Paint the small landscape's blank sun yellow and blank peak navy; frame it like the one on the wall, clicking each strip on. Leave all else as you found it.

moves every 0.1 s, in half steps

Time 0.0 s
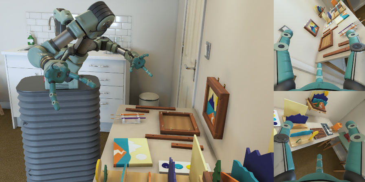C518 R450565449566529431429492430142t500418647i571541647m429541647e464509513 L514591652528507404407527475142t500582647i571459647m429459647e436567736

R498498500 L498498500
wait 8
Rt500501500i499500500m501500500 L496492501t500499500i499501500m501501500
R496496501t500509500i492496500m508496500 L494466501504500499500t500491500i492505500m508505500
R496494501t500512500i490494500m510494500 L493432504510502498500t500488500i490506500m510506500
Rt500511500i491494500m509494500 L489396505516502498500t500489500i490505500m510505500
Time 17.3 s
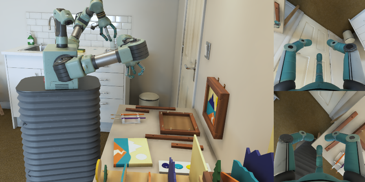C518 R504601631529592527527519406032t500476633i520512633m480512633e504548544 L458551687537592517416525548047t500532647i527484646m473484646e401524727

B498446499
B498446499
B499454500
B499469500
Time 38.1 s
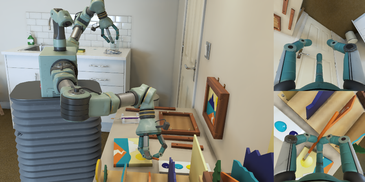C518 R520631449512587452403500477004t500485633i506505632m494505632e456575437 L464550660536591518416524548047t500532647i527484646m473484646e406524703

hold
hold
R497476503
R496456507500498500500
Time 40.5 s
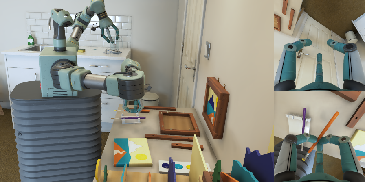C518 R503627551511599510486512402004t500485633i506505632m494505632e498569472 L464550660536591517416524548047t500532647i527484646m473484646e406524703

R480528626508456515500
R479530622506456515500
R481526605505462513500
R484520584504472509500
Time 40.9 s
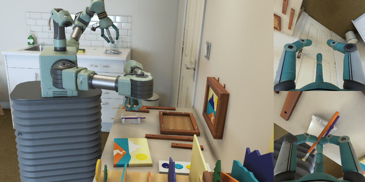C518 R499632572499599514510514401004t500485633i506505632m494505632e508575492 L464550660536591517416524548047t500532647i527484646m473484646e406524703

R491510549503484505500
R495504522502492501500
hold
hold
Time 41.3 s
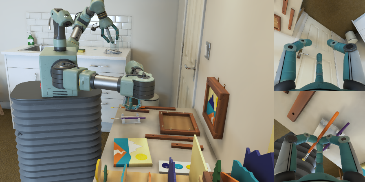C518 R498634576496599515515515402004t500485633i506505632m494505632e510577498 L463550660536591517416524548047t500532647i527484646m473484646e406524703

hold
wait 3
R499498496
hold
hold
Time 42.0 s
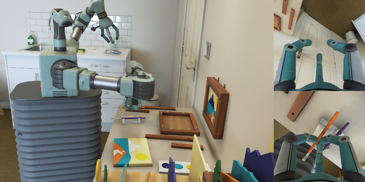C518 R498634576496599515515516402004t500485633i506505632m494505632e510577497 L463550660536591517416524548047t500532647i527484646m473484646e406525703

hold
R495520497
R493540497501498498500
R493548497
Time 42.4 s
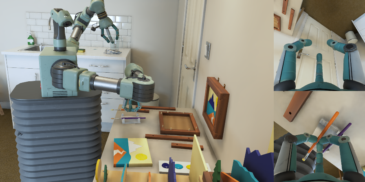C518 R498638576497599515515516402004t500485633i506505632m494505632e510580497 L463550660536591517416524548047t500532647i527484646m473484646e406525703

R496538499
R498526499
R498520499
hold
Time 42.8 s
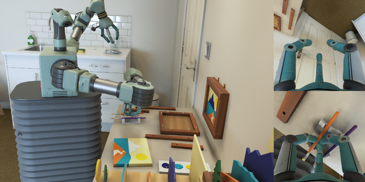C518 R498643576497599516516516403004t500485633i506505632m494505632e509585497 L463550660536591517416524548047t500532647i527484646m473484646e406525703

R498504499
hold
hold
Rt500503497i498497497m503497497
R500498498t500498499i504501500m496501499
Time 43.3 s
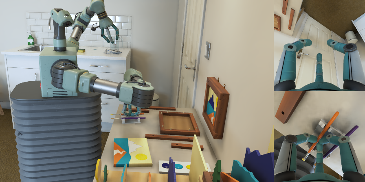C518 R498644576497599516516516403005t500485632i506505631m494505632e509586497 L463550660536591517416524548047t500532647i527484646m473484646e406524703

Rt500492501i512506501m488506500
Rt500491502i514507502m486507501
Rt500493500i511506501
Rt500497499
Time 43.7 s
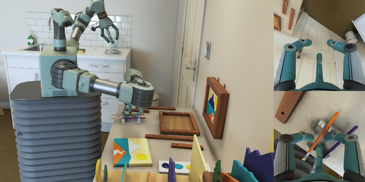C518 R498644576497599516516516403030t500476633i519511633m481511632e509586497 L463550660536591517416524548047t500532647i527484646m473484646e406525703

hold
hold
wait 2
R497484497
R499470494
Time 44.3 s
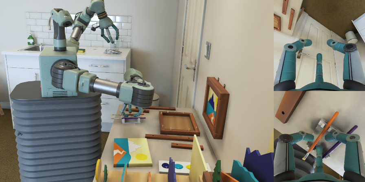C518 R498643576497599516516516403032t500476632i521512633m479512633e509585497 L464550660536591517416524548047t500532647i527484646m473484646e406525703

R500450492
R501442485
R502442465497502497500
R503454442495502495500
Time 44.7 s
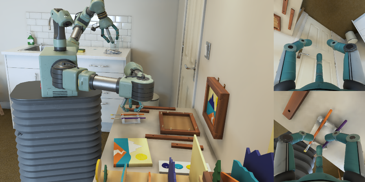C518 R498634572498599515515515402032t500476632i521512633m479512633e509578494 L463550661536591517416524548047t500532647i527484646m473484646e406524703

R503474434493502497500
R504492439492502502500
R502500463493502504500
hold
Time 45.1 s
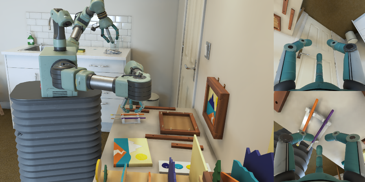C518 R499632563498599511514511402032t500476632i521512633m479512633e506574486 L463550660536591517416524548047t500532647i527484646m473484646e406525703

R499498496
hold
hold
R500522502
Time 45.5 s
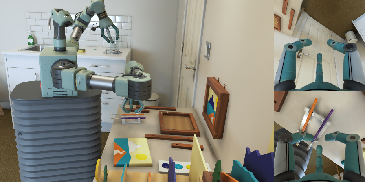C518 R499632562498599510514510402032t500476632i521512633m479512633e506574486 L464550660536592517416524548047t500532647i527484646m473484646e406525703

R501546504500500498500
R499558506
R499550504
R499536502
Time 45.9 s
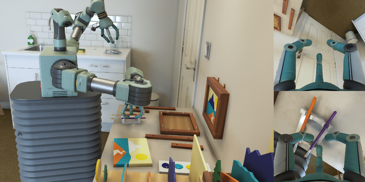C518 R500641564499599510514510402032t500476632i521512633m479512633e507581488 L464550660536591517416524548047t500532647i527484646m473484646e406525703

R498528500
hold
R498506500
hold
hold
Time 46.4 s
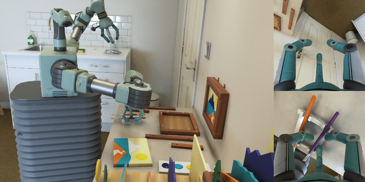C518 R500644564499599510514510402032t500476632i521512633m479512633e506584488 L463550660536591517416524548047t500532647i527484646m473484646e406524703

hold
Rt500505500i496498500m504498500
Rt500506500
Ri496497500m504498500
Rt500503500i496497500m504497500
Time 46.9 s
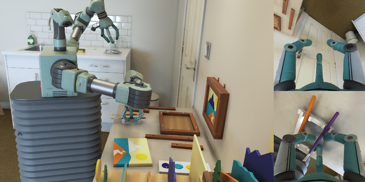C518 R500644564499599510514510402022t500481632i517510633m483510633e506584488 L463550660536591517416524548047t500532647i527484646m473484646e406525703

Rt500503500i496497500m504497500
Rt500503500i496498500m504497500
Rt500504500i495498500m505498500
Rt500504500i495498500m505498500
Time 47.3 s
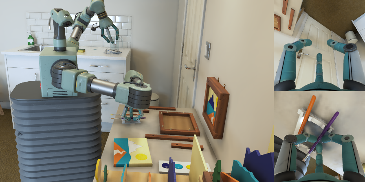C518 R500644564499599510514510402013t500485633i512507633m488507633e506584488 L463550660536591517416524548047t500532647i527484646m473484646e406525703

Rt500499500i496497500m505497500
Ri500499500m505497500
Rm505496500
Rm505496499
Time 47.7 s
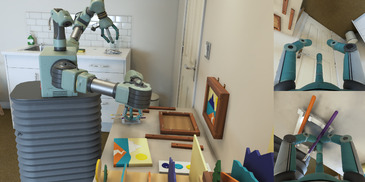C518 R500644564499599510514510402009t500483633i511506633m492505634e506584488 L463550660536591517416524548047t500532647i527484646m473484646e406525703

Rt500502499i497498498m502498497
Rt500505498i494497496m504497495
Rt500505497i493497496m504497495
Rt500505497
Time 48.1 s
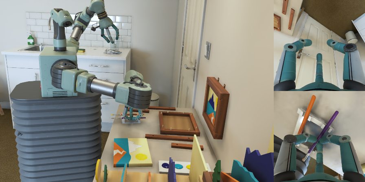C518 R500644564499599510514510402005t500485632i507505631m495504632e506584488 L464550660536591517416524548047t500532647i527484646m473484646e406525703

hold
Rt500504498i496497498
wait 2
R498482499
R498464499
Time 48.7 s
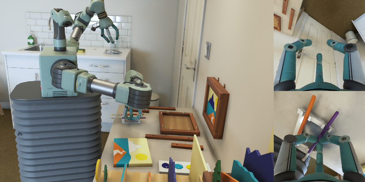C518 R500644564499599510514510402004t500485632i507504631m494504632e506583488 L464550660536591517416524548047t500532647i527484646m473484646e406525703

R500444498
R498438499
R498452500
R498474500
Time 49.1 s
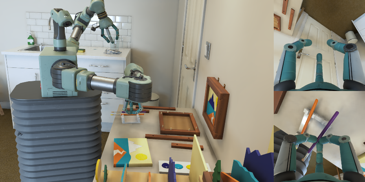C518 R500634564499599510514510402004t500485632i507504631m494504632e507576488 L463550660536591517416524548047t500532647i527484646m473484646e406524703

hold
R500496498
hold
B500499500
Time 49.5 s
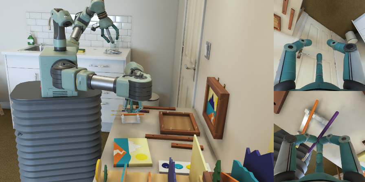C518 R500634564499599510514510402004t500485632i507504631m494504632e507575488 L464550660536591517416524548047t500532647i527484646m473484646e406525703

B498493500
B495482500
B490469500
B487457500
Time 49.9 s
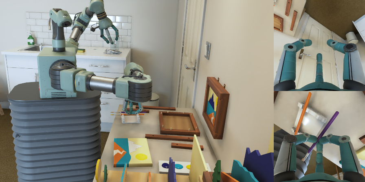C518 R499634556499600509514510401004t500485632i507504631m494504632e506575481 L463551653536592517416525548047t500532647i527484646m473484646e406524696

B484447500
B482440500
B481437500
B481437499
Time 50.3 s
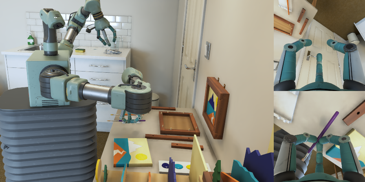C518 R498634529499599510514510402004t500485632i507504631m494504632e505575456 L462550625536591518416524548047t500532647i527484646m473484646e405524672

B482440499
B483446500
B486455500
B490466500
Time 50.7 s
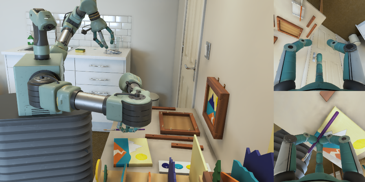C518 R496634506499599511514511402004t500485632i507504631m494504632e504575433 L460550602537591518416524548047t500532647i527484646m473484646e403525648

B494478500
hold
hold
hold
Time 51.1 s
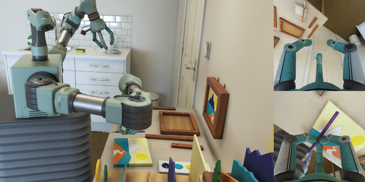C518 R497634504499599510514510402004t500485632i507504631m494504632e504575428 L461550600536592517416524548047t500532647i527484646m473484646e403525643

hold
hold
hold
hold
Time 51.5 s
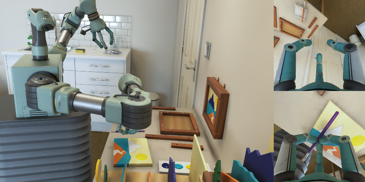C518 R496634503499599510514510402004t500485632i507504631m494504632e504575428 L460550600536591517416524548047t500532647i527484646m473484646e403524643

hold
hold
R521490485499504494500
R548480466499510488500
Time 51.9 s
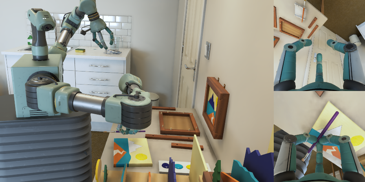C518 R497633503499600510514510401004t500485632i507504631m494504632e503575427 L460550600536591517416524548047t500532647i527484646m473484646e403524643

R578470447497516480500
R592466438498520476500
R603466431496522474500
R607470428496524472500
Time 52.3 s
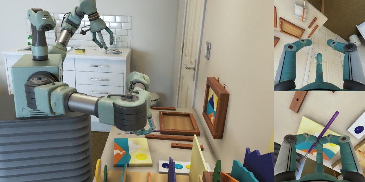C518 R515628492515599507502507400004t500485632i507504631m494504632e499572418 L460550600536591517416524548047t500532647i527484646m473484646e403525643

R608474428494524473500
R609478430494524473500
R609484430492522473500
R609492430491524471500
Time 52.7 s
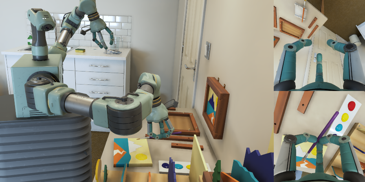C518 R535624479531595500489504401004t500485632i507504631m494504632e496572412 L460550600536591517416524548047t500532647i527484646m473484646e403525643

R608498428489524472500
R607502428490524474500
R595504423490520476500
R580504418491516479500
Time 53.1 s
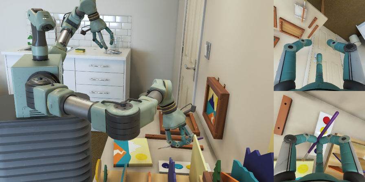C518 R554625466545589490476501403004t500485632i507504631m494504632e495575411 L460550600536591517416524548047t500532647i527484646m473484646e403525643

R549502417492510485500
R520500426496506493500
R501498451
hold
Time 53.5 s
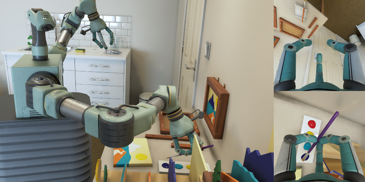C518 R559626454548587486472500404004t500485632i507504631m494504632e490577405 L460550600536591517416524548047t500532647i527484646m473484646e403525643

hold
hold
hold
hold
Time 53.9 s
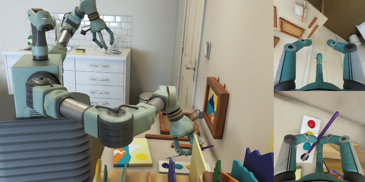C518 R559626454548587486472500404004t500485632i507504631m494504632e490577405 L460550600536591517416524548047t500532647i527484646m473484646e403525643

hold
R496496501
hold
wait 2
R494512501
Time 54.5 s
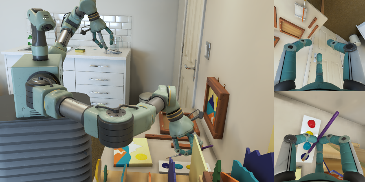C518 R559625454548587486472500404004t500485632i507504631m494504632e490577405 L460550600536591517416524548047t500532647i527484646m473484646e403525643

R490528502
R490536502
R494532499
R503518495
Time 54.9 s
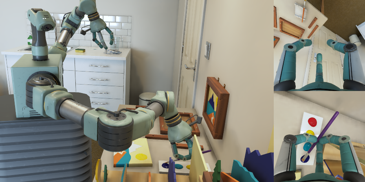C518 R558631454548587486472500404004t500485632i507504631m494504632e490580404 L460550600536591517416524548047t500532647i527484646m473484646e403525643

R510508491
R517498492
R518496498
R506496507
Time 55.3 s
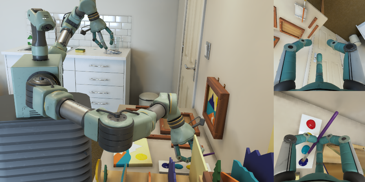C518 R561632453548587486472500404004t500485632i507504631m494504632e490581405 L460550600536591517416524548047t500532647i527484646m473484646e403525643

R494496510
R481496506
R478496503
R488498494
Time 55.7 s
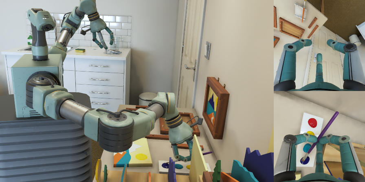C518 R558632454548587486472500404004t500485632i507504631m494504632e490580405 L460550600536591517416524548047t500532647i527484646m473484646e403525643

R502498491
R514498491
R518496498
R508496506
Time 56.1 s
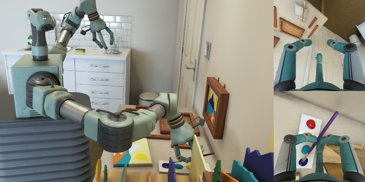C518 R561632453548587486472500404004t500485632i507504631m494504632e490581405 L460550600536591517416524548047t500532647i527484646m473484646e403525643

R494496510
R481496506
R478498503
R488498494
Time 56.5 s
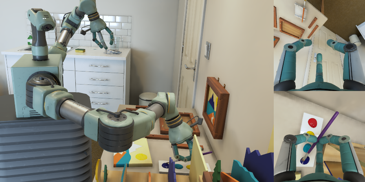C518 R559632454548587486472500404004t500485632i507504631m494504632e490581405 L460550600536591517416524548047t500532647i527484646m473484646e403525643

R502498491
R515498492
R518496498
R507496504
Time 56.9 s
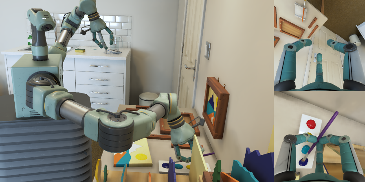C518 R561632453548587486472500404004t500485632i507504631m494504632e490581405 L460550600536591517416524548047t500532647i527484646m473484646e403525643

R494496508
R481496506
R478498503
R488498494
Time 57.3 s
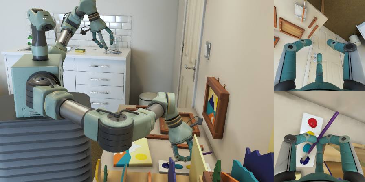C518 R558632454548587486472500404004t500485632i507504631m494504632e490581405 L460550600536591517416524548047t500532647i527484646m473484646e403524643

R502498491
R515498492
R518496498
R508496506
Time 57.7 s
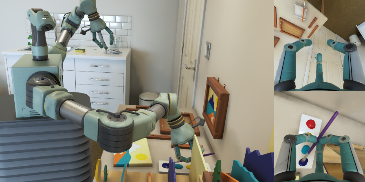C518 R561632453548587486472500404004t500485632i507504631m494504632e490581405 L460550600536591517416524548047t500532647i527484646m473484646e403525643

R494496510
R481496508
R478498503
R488498494
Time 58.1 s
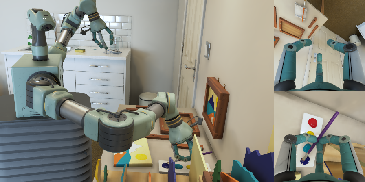C518 R558632454548587486472500404004t500485632i507504631m494504632e490581405 L460550600536591517416524548047t500532647i527484646m473484646e403524643

R502498489
R515496492
R518496498
R508496506
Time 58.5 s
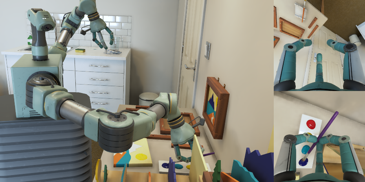C518 R561632453548587486472500404004t500485632i507504631m494504632e490581405 L460550600536591517416524548047t500532647i527484646m473484646e403525643

R494498508
R481498506
R476498503
R482496500
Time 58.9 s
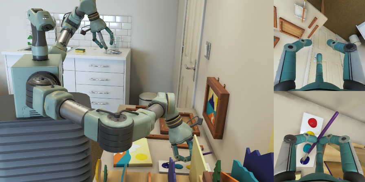C518 R558632454548587486472500404004t500485632i507504631m494504632e490581405 L460550600536591517416524548047t500532647i527484646m473484646e403525643

hold
hold
hold
R498474500
R499452504
